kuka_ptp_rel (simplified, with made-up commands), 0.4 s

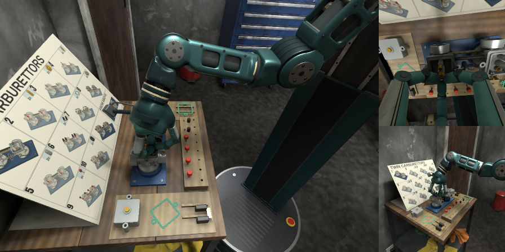R joints 38 20 81 32 -76 126, 473 -235 96, 0 0 -100, -97 -26 0, 6, tips 0 -13 137, 11 6 136, -8 5 136. Torso joints 836. Base. Camera 657 40 520, -52 -46 -72, -72 69 8

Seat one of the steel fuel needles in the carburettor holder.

PTP_REL {A1 -0.01, A2 0.05, A3 0.60, A4 -0.09, A5 -0.55, A6 0.36}
GRIP(12.3)
SET_thumb({thumb_x 0.0, thumb_y -1.5, thumb_z -0.2})
SET_index({index_x 1.6, index_y 1.5, index_z -0.6})
